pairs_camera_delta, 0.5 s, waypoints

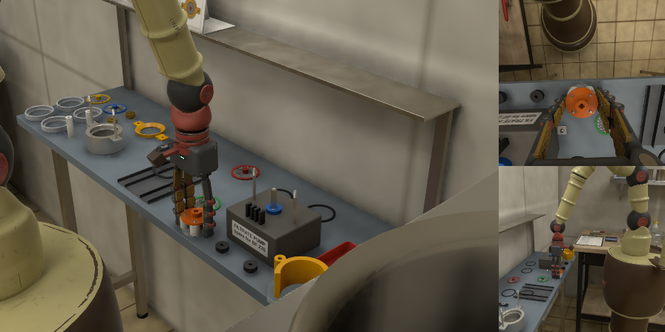R -104 107 1330, 1 88 48, -66 -36 66, 60. Camera 748, 0 -88 -48

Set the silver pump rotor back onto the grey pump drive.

position x=+0 y=-9 z=-6 rotation rx=+0.1 ry=+0.5 rz=+0.2 grip=-5
